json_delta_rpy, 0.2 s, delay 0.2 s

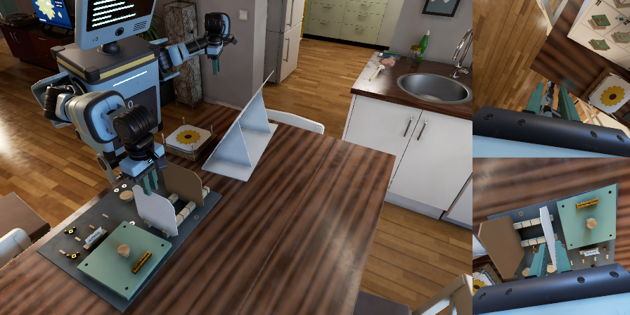R 610 -348 193, 0 0 -100, 10 -99 0, 16. L 290 334 217, 1 -1 -100, 44 -90 1, 29. Base. Camera 1154 -691 780, -46 63 -63, 81 59 0

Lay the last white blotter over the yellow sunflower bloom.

{"right": {"position": {"x": -0.8, "y": 0.6, "z": -1.6}}}
